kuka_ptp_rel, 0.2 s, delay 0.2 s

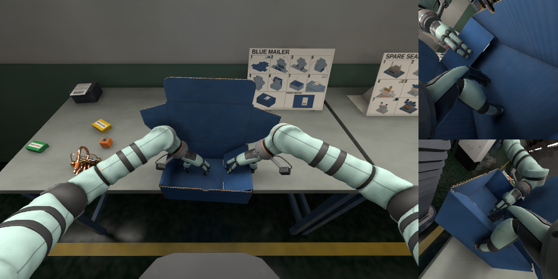R joints 42 49 -47 103 103 -73 -18, 417 -116 914, 1 1 -100, 8 100 1, 65, tips 13 11 105, 18 87 105, 3 90 105. L joints 45 30 -46 83 101 -80 -31, 447 50 865, 1 -1 -100, 9 100 -1, 57, tips 13 -5 105, 18 -74 105, 4 -74 105. Torso joints 315. Base. Head 0 45. Camera 99 0 1443, 67 0 -75, 0 -100 0

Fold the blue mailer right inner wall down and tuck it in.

R: PTP_REL {A1 -0.28, A2 -0.08, A3 0.02, A4 -0.39, A5 -0.05, A6 0.17, A7 -0.61}
R: GRIP(41.2)
R: SET_thumb({thumb_x 0.8, thumb_y 3.8, thumb_z -0.5})
R: SET_index({index_x -0.2, index_y -3.4, index_z 0.8})
R: SET_middle({middle_x 0.0, middle_y -2.5, middle_z 0.5})
L: GRIP(57.6)
